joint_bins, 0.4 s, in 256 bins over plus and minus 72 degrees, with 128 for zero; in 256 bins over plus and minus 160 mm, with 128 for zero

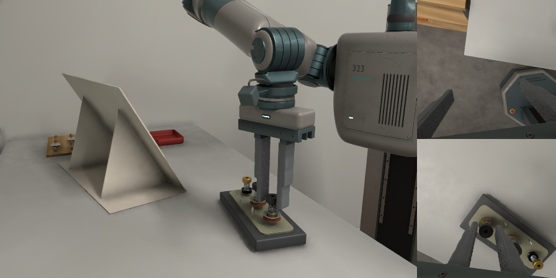R joints 116 5 -114 93 -64 69 73, 569 57 80, 0 0 -100, 7 -100 0, 34. L joints -15 129 24 122 124 -74 40, 445 372 197, 0 0 -100, 0 -100 0, 128. Torso joints 555. Base. Camera 1051 489 361, -60 -76 -26, -79 62 -1

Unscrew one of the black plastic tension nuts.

137 123 114 128 142 117 206 68 128 128 128 128 128 128 128 255 128 128 128 128
